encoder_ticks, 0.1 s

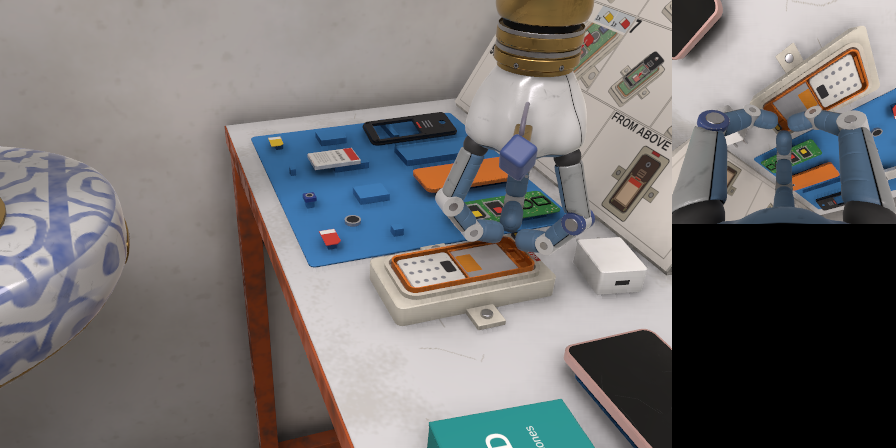R joints 19 36 1 96 -1 48 -129, 526 -152 37, -1 0 -100, -36 93 0, 14, tips 0 -16 133, 11 7 131, -13 8 132. Torso joints 451. Camera 228 -538 337, 30 80 -52, 93 -36 -1
2259,2459,2056,3143,2039,2593,585,14,0,-16,133,11,7,131,-13,8,132,451

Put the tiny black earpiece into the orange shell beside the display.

2262,2469,2061,3145,2034,2581,572,11,0,-15,132,11,7,131,-12,6,132,451
